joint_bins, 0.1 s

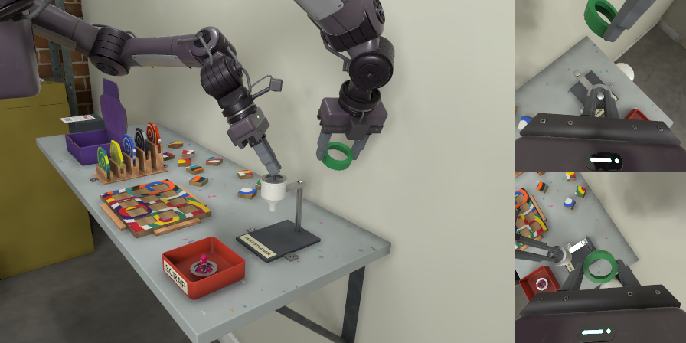R joints -64 132 34 75 -31 41 -113, 609 -333 223, 19 43 -88, 90 -44 -2, 60. L joints 61 -10 -71 64 -57 -43 -91, 520 -244 180, 37 -39 -85, -72 -69 0, 13. Torso joints 856. Camera 28 -866 474, 55 76 -36, 82 -58 3

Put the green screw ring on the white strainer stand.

128 128 128 128 128 128 128 126 129 128 129 127 127 128 128 83 128
